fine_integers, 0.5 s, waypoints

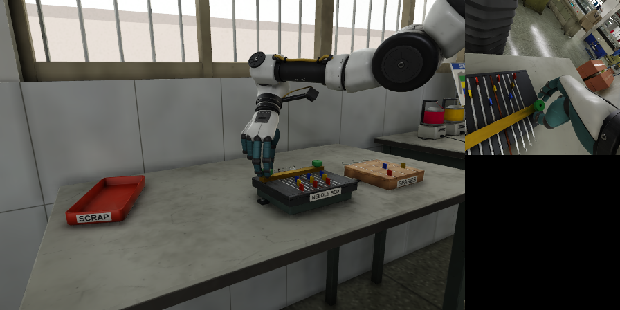R 497 -316 75, 0 1 -100, -9 100 1, 32, tips 15 23 124, 24 70 125, 6 70 125, -10 40 63, -21 39 57. Base. Camera 247 289 267, 48 -85 -23, -87 -48 -4
49674,-31642,7490,-1384,31367,97,3154,1485,2328,12436,2365,6953,12534,637,7012,12523,-973,4016,6305,-2139,3877,5681,0,0,0

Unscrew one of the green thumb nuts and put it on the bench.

49564,-31760,7385,11562,29262,-83,3151,1537,2273,12445,2340,6930,12535,635,7021,12520,-975,4027,6603,-2077,3895,5849,6,10,-1
